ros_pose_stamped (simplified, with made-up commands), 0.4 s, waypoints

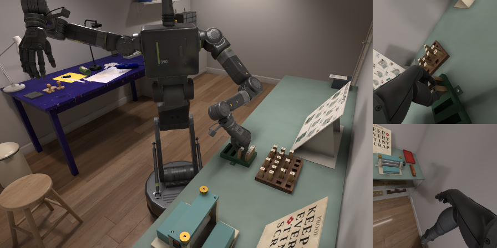R 395 -463 479, 0 0 -100, 100 0 0, 96, tips 15 -12 123, 21 106 124, 4 106 125, -13 107 122, -28 104 102. L 457 257 65, -22 15 -96, -66 -75 3, 4, tips 15 -34 124, 16 -60 125, 6 -45 63, -10 -43 56, -22 -42 51. Base. Camera 1251 -74 722, -85 10 -52, 13 99 -3
right_pose: {position: {x: 0.3946, y: -0.4633, z: 0.4795}, orientation: {x: 0.707, y: 0.708, z: 0.002, w: 0.000}}
right_gripper: {position: 0.0960}
right_thumb: {thumb_x: 0.0149, thumb_y: -0.0120, thumb_z: 0.1231}
right_index: {index_x: 0.0211, index_y: 0.1056, index_z: 0.1242}
right_middle: {middle_x: 0.0039, middle_y: 0.1063, middle_z: 0.1253}
right_ring: {ring_x: -0.0126, ring_y: 0.1067, ring_z: 0.1216}
right_little: {little_x: -0.0282, little_y: 0.1044, little_z: 0.1022}
left_pose: {position: {x: 0.4571, y: 0.2574, z: 0.0649}, orientation: {x: -0.927, y: 0.350, z: 0.129, w: 0.031}}
left_gripper: {position: 0.0036}
left_thumb: {thumb_x: 0.0149, thumb_y: -0.0342, thumb_z: 0.1239}
left_index: {index_x: 0.0156, index_y: -0.0601, index_z: 0.1253}
left_middle: {middle_x: 0.0062, middle_y: -0.0455, middle_z: 0.0627}
left_ring: {ring_x: -0.0101, ring_y: -0.0425, ring_z: 0.0558}
left_little: {little_x: -0.0218, little_y: -0.0417, little_z: 0.0510}
base: {forward: 0.0000, left: 0.0000, turn_left: 0.000}

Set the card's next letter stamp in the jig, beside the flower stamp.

right_pose: {position: {x: 0.3947, y: -0.4634, z: 0.4794}, orientation: {x: 0.707, y: 0.708, z: 0.002, w: 0.000}}
left_pose: {position: {x: 0.4562, y: 0.2573, z: 0.0581}, orientation: {x: -0.928, y: 0.349, z: 0.126, w: 0.042}}
left_gripper: {position: 0.0000}
left_thumb: {thumb_x: 0.0159, thumb_y: -0.0454, thumb_z: 0.1205}
left_index: {index_x: 0.0175, index_y: -0.0489, index_z: 0.1218}
left_middle: {middle_x: 0.0061, middle_y: -0.0449, middle_z: 0.0630}
left_ring: {ring_x: -0.0102, ring_y: -0.0428, ring_z: 0.0554}
left_little: {little_x: -0.0211, little_y: -0.0408, little_z: 0.0519}
